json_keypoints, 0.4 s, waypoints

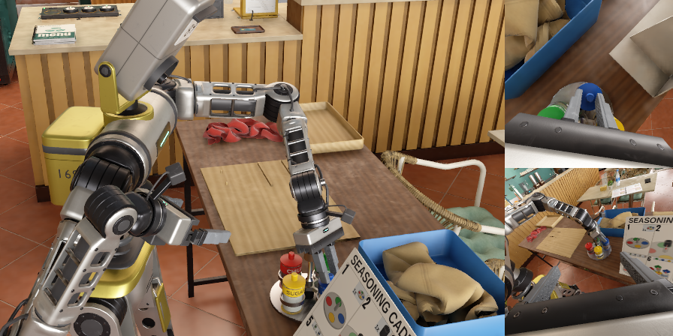R 235 -266 370, 47 74 -48, 80 -59 -11, 110. L 480 -28 101, 31 -26 -91, -63 -78 0, 25. Base. Camera 416 -1182 949, -9 89 -46, 99 11 2
{"right": {"points": [177.5, -354.4, 428.3, 182.6, -227.7, 377.9, 286.4, -304.5, 363.0]}, "left": {"points": [442.9, 2.7, 210.7, 466.4, -45.6, 101.0, 494.6, -10.6, 100.8]}, "base": [0.0, 0.0, 0.000]}

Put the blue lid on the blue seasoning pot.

{"right": {"points": [177.7, -354.5, 428.3, 182.7, -227.8, 377.9, 286.5, -304.6, 362.9]}, "left": {"points": [439.0, 4.4, 241.5, 462.4, -44.0, 131.9, 490.6, -8.9, 131.7]}, "base": [-0.1, 0.0, 0.000]}
